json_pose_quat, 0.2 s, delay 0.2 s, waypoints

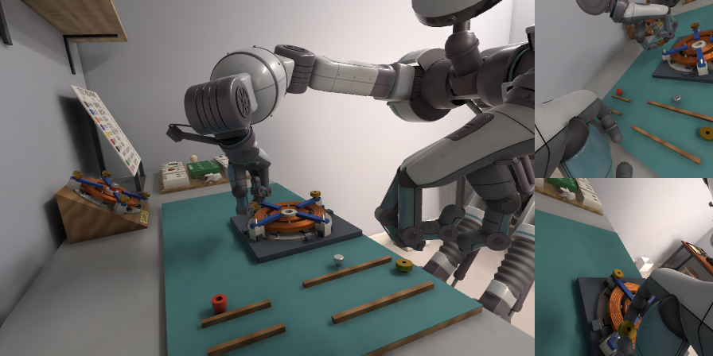R 770 43 91, -1 0 -100, -68 -74 1, 9, tips 24 37 133, 26 77 135, 9 55 78. L 642 389 125, 0 0 -100, -86 51 0, 17, tips 24 -32 133, 26 -84 135, 9 -54 93. Base. Camera 923 626 313, -30 -92 -25, -94 33 -9
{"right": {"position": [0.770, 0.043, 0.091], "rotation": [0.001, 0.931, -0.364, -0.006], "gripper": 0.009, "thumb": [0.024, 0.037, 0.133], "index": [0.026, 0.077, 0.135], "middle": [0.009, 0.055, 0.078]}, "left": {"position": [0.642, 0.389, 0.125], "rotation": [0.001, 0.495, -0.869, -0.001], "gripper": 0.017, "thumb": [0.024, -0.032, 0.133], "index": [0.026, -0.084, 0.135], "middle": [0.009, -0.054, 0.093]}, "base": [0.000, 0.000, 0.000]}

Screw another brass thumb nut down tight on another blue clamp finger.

{"right": {"position": [0.770, 0.044, 0.087], "rotation": [0.017, 0.931, -0.365, 0.002], "gripper": 0.000, "thumb": [0.025, 0.044, 0.130], "index": [0.027, 0.069, 0.132]}, "left": {"position": [0.641, 0.390, 0.125], "rotation": [0.000, 0.488, -0.873, -0.001], "gripper": 0.018, "thumb": [0.025, -0.031, 0.134], "middle": [0.009, -0.054, 0.092]}, "base": [0.000, 0.000, -0.001]}
